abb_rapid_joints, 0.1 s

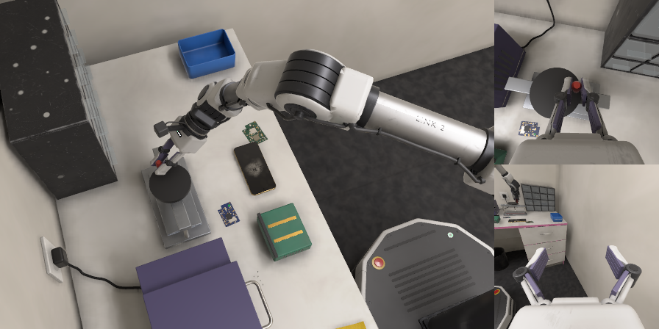R joints 112 42 80 71 -79 20, 621 -363 288, 47 88 -7, 88 -45 18, 96. L joints 110 50 70 83 47 129, 468 790 148, -11 71 -70, 99 16 0, 15. Torso joints 731. Camera -69 810 1139, 42 -19 -89, -36 -93 3
T_ROB_R: MoveAbsJ [112.4,41.6,79.9,70.9,-79.2,19.8], vmax, fine, tool0;
T_ROB_R: g_MoveTo 96.0;
T_ROB_L: MoveAbsJ [110.3,49.6,70.3,82.9,46.7,129.4], vmax, fine, tool0;
T_ROB_L: g_MoveTo 14.8;
Set_torso [730.6];

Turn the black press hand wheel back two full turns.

T_ROB_R: MoveAbsJ [112.6,41.6,80.1,70.9,-79.1,19.7], vmax, fine, tool0;
T_ROB_L: MoveAbsJ [110.2,52.4,68.2,82.2,45.5,126.7], vmax, fine, tool0;
T_ROB_L: g_MoveTo 11.8;
